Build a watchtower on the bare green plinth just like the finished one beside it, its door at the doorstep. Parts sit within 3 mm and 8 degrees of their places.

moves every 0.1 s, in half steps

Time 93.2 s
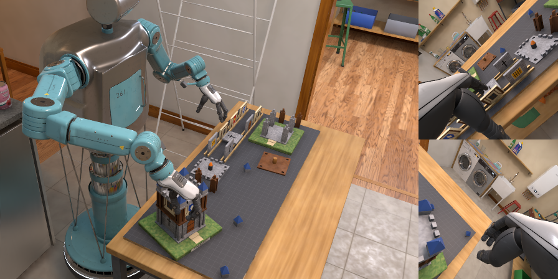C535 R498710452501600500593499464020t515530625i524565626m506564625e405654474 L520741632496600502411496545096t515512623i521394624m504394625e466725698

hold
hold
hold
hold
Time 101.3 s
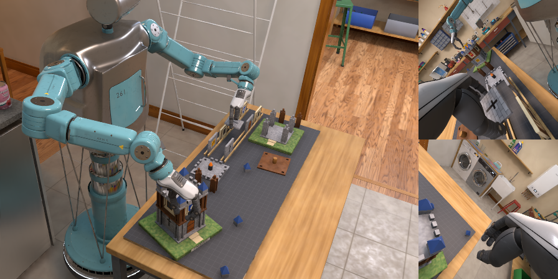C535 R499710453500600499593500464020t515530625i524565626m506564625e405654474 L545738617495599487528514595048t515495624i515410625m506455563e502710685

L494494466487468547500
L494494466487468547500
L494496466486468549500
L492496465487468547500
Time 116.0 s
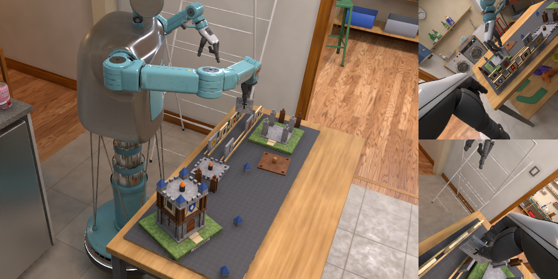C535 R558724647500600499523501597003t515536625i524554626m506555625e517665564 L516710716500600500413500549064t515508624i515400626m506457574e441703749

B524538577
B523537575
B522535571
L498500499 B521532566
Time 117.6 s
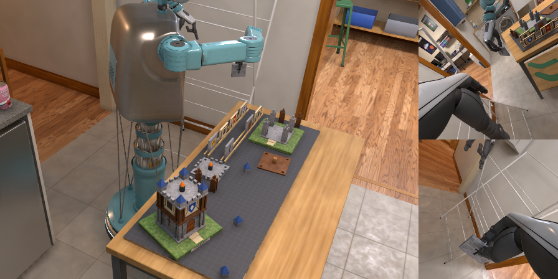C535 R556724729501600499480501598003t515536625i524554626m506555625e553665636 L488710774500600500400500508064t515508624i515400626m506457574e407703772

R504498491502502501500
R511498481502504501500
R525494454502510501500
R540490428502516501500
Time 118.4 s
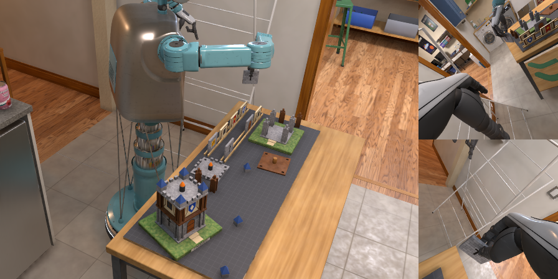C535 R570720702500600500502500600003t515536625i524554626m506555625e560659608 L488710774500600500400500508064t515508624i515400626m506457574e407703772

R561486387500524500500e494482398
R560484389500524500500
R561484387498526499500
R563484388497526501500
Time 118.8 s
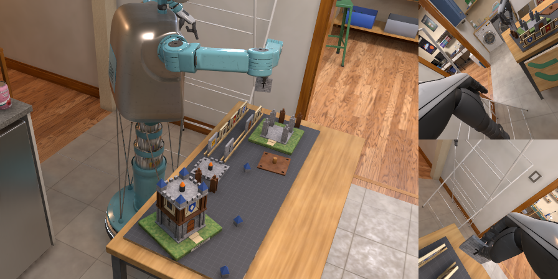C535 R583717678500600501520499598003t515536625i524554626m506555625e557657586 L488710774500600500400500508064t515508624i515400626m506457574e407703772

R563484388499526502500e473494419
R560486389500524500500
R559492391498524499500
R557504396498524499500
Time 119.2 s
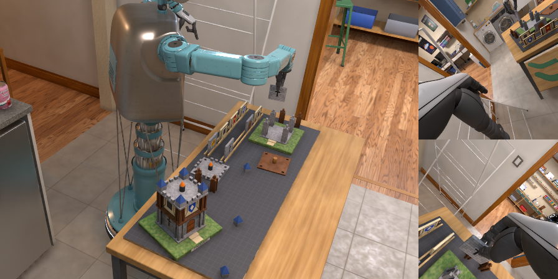C535 R595714654500600501538499593003t515536625i524554626m506555625e551657570 L488710773500600500400500508064t515508624i515400626m506457574e407703772

R541532426500518500500
R521552459500510500500
R509546484
R504526495e503502503
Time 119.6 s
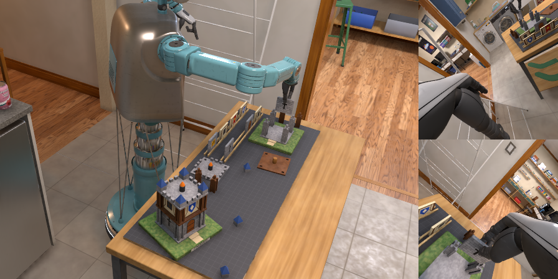C535 R601722643500600501546500589003t515536625i524554626m506555625e548661565 L488710774500600500400500508064t515508624i515400626m506457574e407703772

R500510500
R499502502
hold
hold
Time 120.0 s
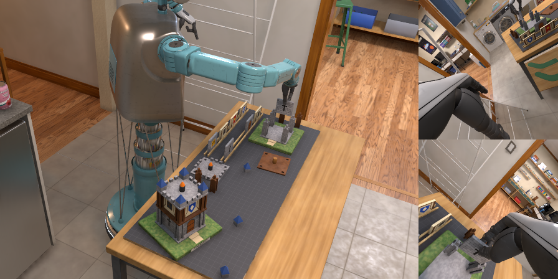C535 R601724643500600501546500589003t515536625i524554626m506555625e548661565 L488710774500600500400500508064t515508624i515400626m506457574e407703772

R502502501502506501500
R503504503504512500500
R501504503
R500502500i499493497
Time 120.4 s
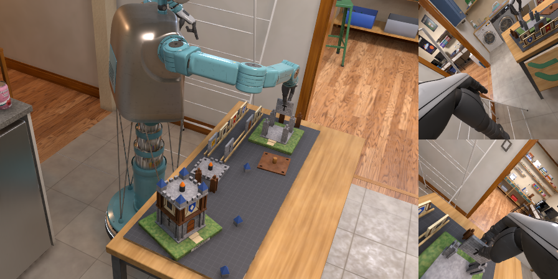C535 R601724643500600502550498586003t515536625i524554626m506555625e548661565 L488710774500600500400500508064t515508624i515400626m506457574e407703772

R501504498
R500508500
R500510500
R500510500
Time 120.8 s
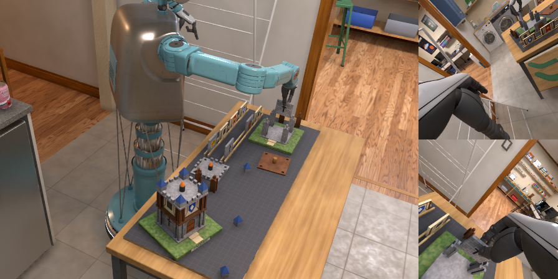C535 R601726643500600502550498586003t515536625i525554626m506556625e548662565 L488710774500600500400500508064t515508624i515400626m506457574e407703772

hold
hold
R500502500
hold
R500500500
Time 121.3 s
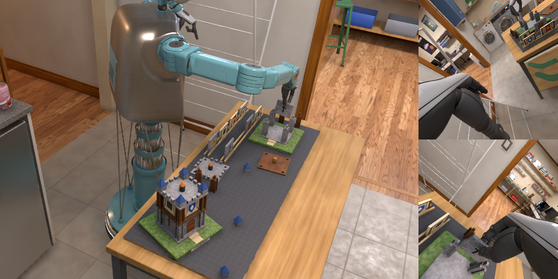C535 R602726643500600503550498586003t515536625i525554626m506556625e548662565 L488710774500600500400500508064t515508624i515400626m506457574e407703772

R500492500
R500484500
R500486500
hold
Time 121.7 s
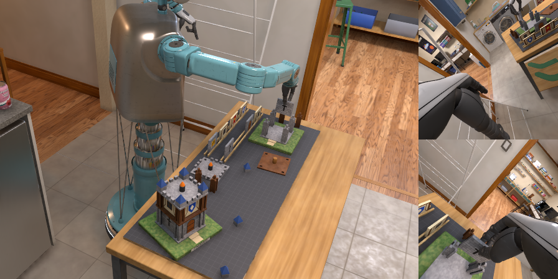C535 R601724643500600502550498586003t515536625i525554626m506556625e548661565 L488710774500600500400500508064t515508624i515400626m506457574e407703772

hold
hold
R500500500496502498500
R500502500495504496500
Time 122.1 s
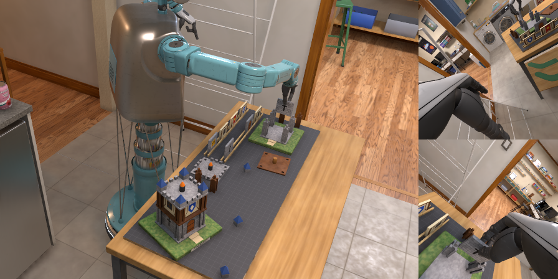C535 R602724643501600501551499586003t515536625i525554626m506556625e548661565 L488710774500600500400500508064t515508624i515400626m506457574e407703772

R500506500495502496500
R500508500
R500510500
R500510500
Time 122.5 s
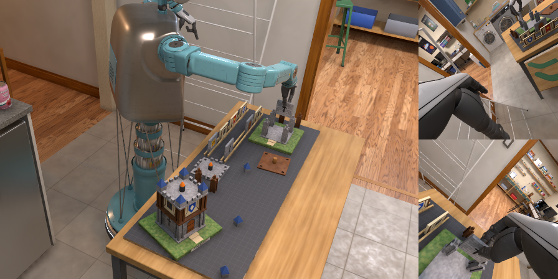C535 R602726643502600499552499586003t515536625i525554626m506556625e548661565 L488710774500600500400500508064t515508624i515400626m506457574e407703772

hold
hold
hold
R499508502503502499500
R499520502
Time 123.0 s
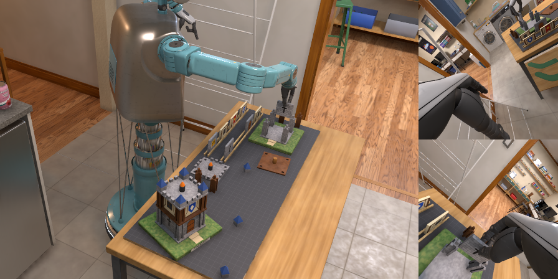C535 R602727643503600500552498585003t515536625i525554626m506556625e548661565 L488710774500600500400500508064t515508624i515400626m506457574e407703772

R500540500
R500554500
R500562500e505520509
R500558500e506518511
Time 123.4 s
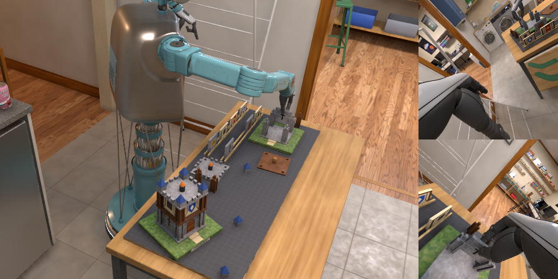C535 R601737643503600500552498585003t515536625i525554626m506556625e549666567 L488710774500600500400500508064t515508624i515400626m506457574e407703772

R500540500e505514509
R500524500
hold
hold
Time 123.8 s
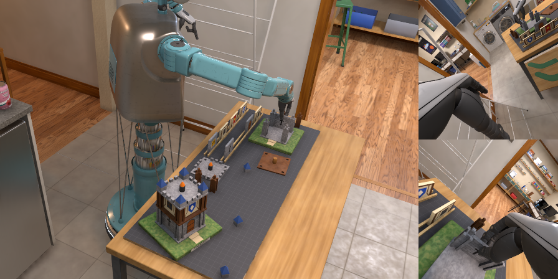C535 R602743643503600501552498585003t515536625i525554626m506556625e550668568 L488710774500600500400500507064t515508624i515400626m506457574e407703772

hold
Rt502507498i499496499m500497499
Rt499500500i500499500m500499500
Rt500499500i500501500m500501500
Rt500499500i500502500m500502500
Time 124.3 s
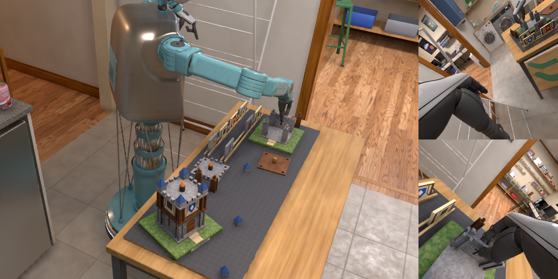C535 R602743643503600501552498585006t515535625i525554626m507556626e550668568 L488710774500600500400500508064t515508624i515400626m506457574e407703772

Rt500498500i500503500m500503500
Rt500498500i500503500m500503500
R500500500t500493500i499510500m500508500
Rt500495499i499508499m500506499
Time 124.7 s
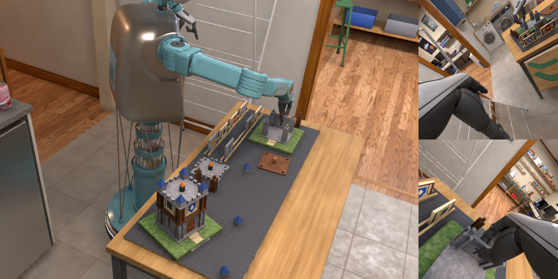C535 R602743643503600501552498585013t515532625i525559626m507561625e550668568 L488710774500600500400500508064t515508624i515400626m506457574e407703772

Rm500504500
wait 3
Ri499500500
hold
R500496500499500502500
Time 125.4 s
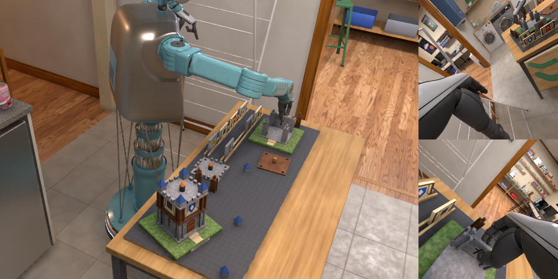C535 R602743643503600501552498585021t515529624i524565625m507565625e550668568 L488710774500600500400500508064t515508624i515400626m506457574e407703772

R498488499500500504500
R494468495500494504500
R483446485498486504500
R463442470499470502500
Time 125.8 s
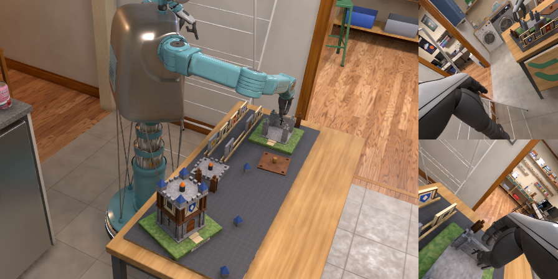C535 R600737642500600500548500588021t515528624i523565625m507565625e549666566 L488710774500600500400500508064t515508624i515400626m506457574e407703772

R441458451500454500500
R427478440500442500500
R420492434499438502500e459504450
R419500436499438502500e462502458
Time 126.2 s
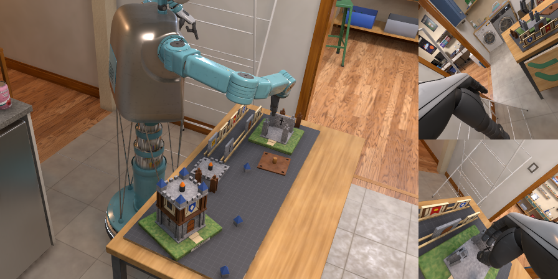C535 R585731630500600500512500599021t515528624i523565625m507565625e540666554 L488710773500600500400500508064t515508624i515400626m506457574e407703772

R421504437500438500500
R422512435499438502500
R422520435499438502500
R420528434499438502500
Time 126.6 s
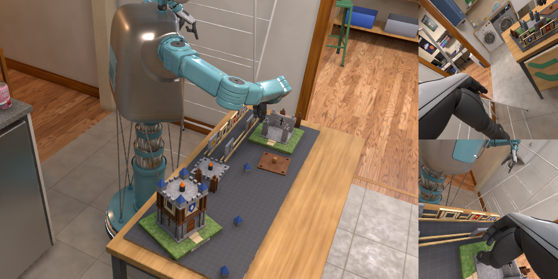C535 R569733617501600500468500595021t515528624i523565625m507565625e532667546 L488710773500600500400500508064t515508624i515400626m506457574e407703772

R420530434499438502500
R420528434499436502500
R418528434499436502500
R421528437497440501500
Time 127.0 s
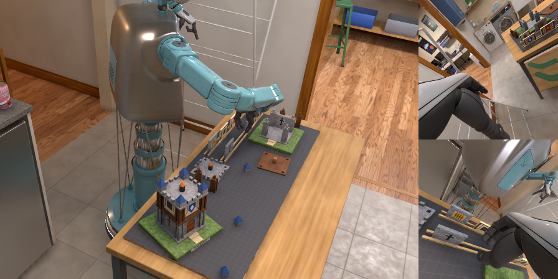C535 R552738604501600501429500571021t515528624i523565625m507565625e524668541 L488710774500600500400500508064t515508624i515400626m506457574e407703772

R431526444497446501500
R449520457497458501500
R471512473499476502500
R485506489499490502500
